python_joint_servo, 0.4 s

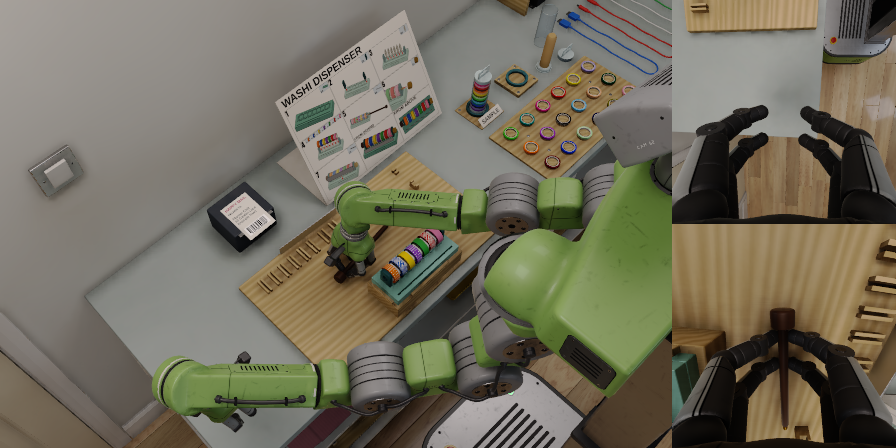R joints -36 23 36 24 29 -94 54, 525 126 30, 6 5 -100, 98 16 7, 7, tips 18 -12 146, 18 11 146, -18 11 147, -18 -12 147. L joints 53 9 58 41 129 154 67, 405 534 175, 9 -24 -97, -100 -1 -9, 35, tips 18 25 146, 18 -26 146, -18 -27 147, -18 26 146. Torso joints 777. Base. Camera -86 640 1462, 42 -33 -84, -68 -74 -5
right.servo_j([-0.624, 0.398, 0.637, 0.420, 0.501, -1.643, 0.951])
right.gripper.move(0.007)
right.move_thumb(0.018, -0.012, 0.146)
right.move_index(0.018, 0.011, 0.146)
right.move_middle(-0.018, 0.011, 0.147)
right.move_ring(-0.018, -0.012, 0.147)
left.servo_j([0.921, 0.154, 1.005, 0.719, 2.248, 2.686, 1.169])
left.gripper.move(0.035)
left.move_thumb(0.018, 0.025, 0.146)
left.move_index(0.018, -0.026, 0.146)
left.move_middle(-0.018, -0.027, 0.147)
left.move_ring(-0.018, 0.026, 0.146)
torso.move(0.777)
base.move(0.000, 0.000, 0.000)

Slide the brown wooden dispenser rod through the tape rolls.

right.servo_j([-0.693, 0.403, 0.741, 0.406, 0.514, -1.746, 1.094])
right.gripper.move(0.000)
right.move_thumb(0.018, 0.003, 0.140)
right.move_index(0.018, -0.008, 0.137)
right.move_middle(-0.018, -0.010, 0.137)
right.move_ring(-0.018, 0.009, 0.137)
left.servo_j([0.922, 0.156, 1.003, 0.718, 2.249, 2.685, 1.169])
